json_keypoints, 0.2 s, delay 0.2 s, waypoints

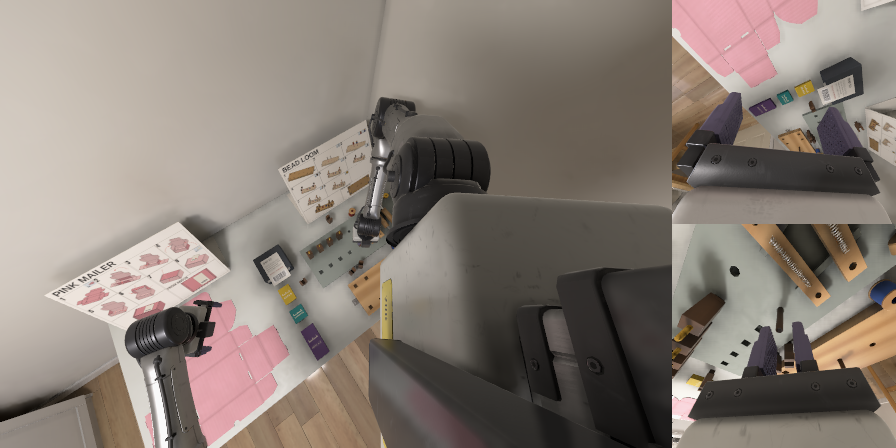R 71 -335 91, 0 0 -100, -100 -6 0, 23. L 497 4 328, 0 0 -100, 0 -100 0, 94. Base. Head -86 69. Camera 164 -56 974, 3 -36 -93, -100 -7 0
{"right": {"points": [71.1, -335.3, 211.1, 92.8, -333.9, 91.2, 50.1, -336.5, 91.0]}, "left": {"points": [497.4, 4.1, 448.4, 497.4, -52.9, 328.4, 497.4, 61.1, 328.4]}, "base": [0.0, 0.0, 0.000], "head": [-1.502, 1.200]}

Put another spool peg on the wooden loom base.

{"right": {"points": [72.0, -335.7, 207.9, 92.8, -333.3, 87.8, 50.1, -335.9, 88.0]}, "left": {"points": [497.4, 4.3, 448.3, 497.4, -52.7, 328.3, 497.4, 61.3, 328.3]}}
